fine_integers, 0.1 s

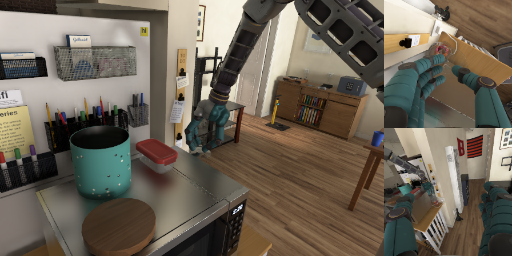R 607 -95 660, 38 92 -7, 90 -39 -19, 202, tips 0 -119 232, 37 116 235, 0 116 235, -37 116 235. L 576 692 306, 7 23 -97, -33 -91 -24, 27, tips 0 26 231, 37 -22 232, 0 -29 235, -37 -21 233. Camera -453 718 825, 92 2 -39, 5 -100 7
60722,-9488,66020,-16085,-8632,-13092,20170,0,-11904,23207,3685,11635,23473,0,11635,23473,-3685,11635,23473,57591,69204,30628,-28560,4951,-449,2742,0,2636,23101,3685,-2152,23234,0,-2936,23495,-3685,-2084,23266

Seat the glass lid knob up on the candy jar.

60729,-9460,66038,-16058,-8635,-13099,20170,0,-11900,23209,3685,11633,23473,0,11633,23473,-3685,11633,23473,58573,74457,27794,-28341,4917,-750,1258,0,1821,22825,3685,-2138,23240,0,-1761,23164,-3685,-2138,23275
